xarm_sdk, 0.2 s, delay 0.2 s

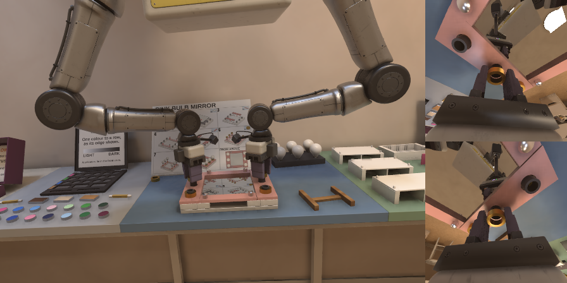R 105 -99 69, 0 0 -100, 82 -57 0, 32. L 102 115 71, 1 -1 -100, -82 -57 0, 32. Base. Camera -645 -13 361, 97 7 -24, 6 -100 -8
right.set_servo_cartesian([104.6, -99.4, 69.5, 180.0, -0.2, 55.2])
right.set_gripper_position(289)
left.set_servo_cartesian([102.3, 115.2, 70.6, -179.9, -0.6, -55.2])
left.set_gripper_position(289)
base.move(0.0, 0.0, 0.0)

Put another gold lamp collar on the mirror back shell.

right.set_servo_cartesian([104.5, -99.1, 64.3, 180.0, -0.3, 55.2])
right.set_gripper_position(0)
left.set_servo_cartesian([102.0, 115.3, 65.5, -179.9, -0.5, -55.2])
left.set_gripper_position(0)
base.move(0.0, -0.1, 0.0)
